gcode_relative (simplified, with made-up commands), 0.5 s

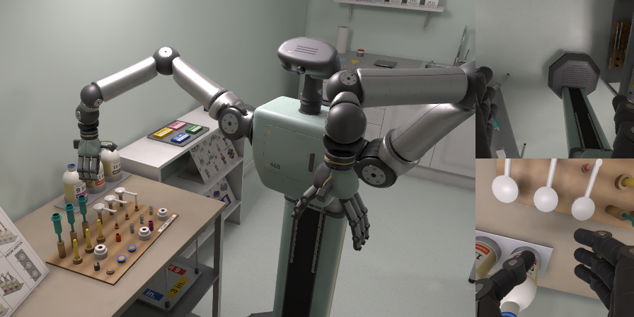R 322 -694 181, 3 1 -100, 85 53 3, 43, tips 0 -31 145, 23 29 146, 0 29 146, -23 29 146. L 425 234 420, 0 0 -100, 0 -100 0, 126, tips 0 76 145, 23 -74 147, 0 -74 147, -23 -74 147. Base. Camera 1174 481 940, -75 -49 -44, -56 82 5

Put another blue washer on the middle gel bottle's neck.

T1 G91 G1 X29.5 Y103.2 Z-38.7 A-0.2 B0.0 C19.5 S42.8
